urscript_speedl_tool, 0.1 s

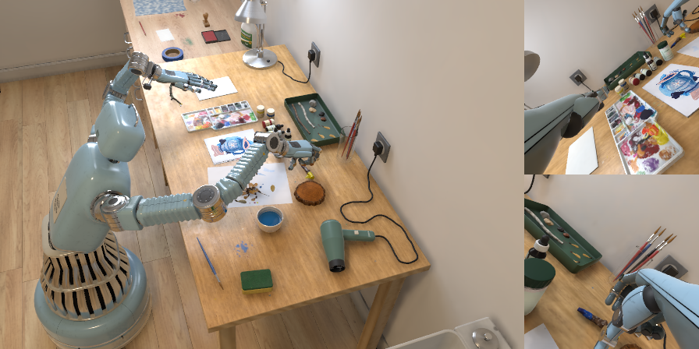R 186 1311 1343, 2 100 1, 90 -2 45, 69, tips 16 42 128, 26 128 127, 7 127 127, -10 63 71, -21 60 63. L -276 1255 1642, 0 100 0, -95 0 -30, 54, tips 57 -140 60, 29 -204 87, 5 -218 92, -20 -206 88, -44 -175 77. Camera 2117, 2 72 70, 100 -3 0

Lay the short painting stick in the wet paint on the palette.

speedl(in_tool([0.001, 0.052, 0.074, -0.01, 0.01, 0.11]), a=5) # right
rq_move(137) # right
set_thumb([0.002, 0.079, 0.000]) # right
set_index([0.000, -0.038, 0.000]) # right
set_middle([-0.002, -0.036, 0.001]) # right
set_ring([0.000, 0.000, 0.000]) # right
set_little([0.000, 0.000, 0.000]) # right
speedl(in_tool([0.000, 0.000, 0.000, 0.00, 0.00, 0.00]), a=5) # left
rq_move(127) # left
set_thumb([0.000, 0.000, 0.000]) # left
set_index([0.000, 0.000, 0.000]) # left
set_middle([0.000, 0.000, 0.000]) # left
set_ring([0.000, 0.000, 0.000]) # left
set_little([0.000, 0.000, 0.000]) # left
